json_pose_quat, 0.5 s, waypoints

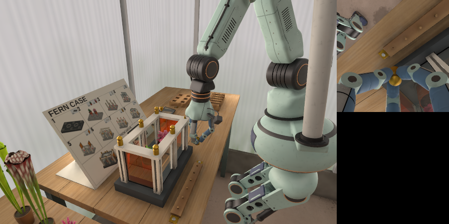R 240 306 129, 1 0 -100, 94 35 1, 8, tips 0 -9 145, 12 7 145, -11 7 146. Base. Camera 99 879 504, 37 -83 -42, -92 -40 -2
{"arm": {"position": [0.240, 0.306, 0.129], "rotation": [0.002, 0.570, 0.822, 0.003], "gripper": 0.008, "thumb": [0.000, -0.009, 0.145], "index": [0.012, 0.007, 0.145], "middle": [-0.011, 0.007, 0.146]}, "base": [0.000, 0.000, 0.000]}

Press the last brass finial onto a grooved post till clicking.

{"arm": {"position": [0.285, 0.267, 0.224], "rotation": [0.005, 0.570, 0.822, 0.001], "gripper": 0.049, "thumb": [0.000, 0.026, 0.116], "index": [-0.030, -0.018, 0.098], "middle": [0.032, -0.018, 0.096]}}
